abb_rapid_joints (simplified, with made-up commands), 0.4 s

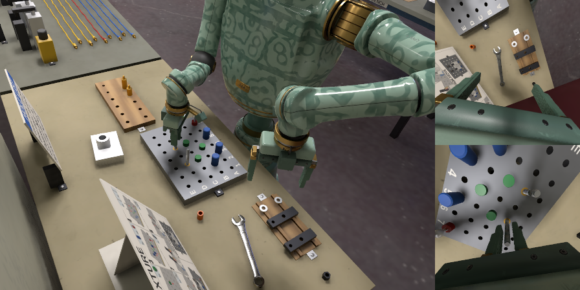R joints 17 -5 -31 97 62 -146 149, 374 -52 933, 1 0 -100, 85 52 1, 20. L joints 114 66 -124 116 -114 89 -118, 386 334 1106, -1 1 -100, -65 76 1, 110. Torso joints 471. Base. Camera 871 563 1681, -54 -47 -69, -72 68 10
T_ROB_R: MoveAbsJ [17.0,-4.8,-31.1,97.3,61.8,-145.9,149.4], v10, fine, tool0;
T_ROB_R: g_MoveTo 20.4;
T_ROB_L: MoveAbsJ [114.5,65.7,-124.0,116.3,-113.8,88.7,-117.7], v10, fine, tool0;
T_ROB_L: g_MoveTo 110.0;
Set_torso [470.9];
Set_base [0.0,0.0,0.0];

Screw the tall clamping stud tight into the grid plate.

T_ROB_R: MoveAbsJ [23.0,3.6,-41.1,97.3,71.6,-141.7,109.0], v100, fine, tool0;
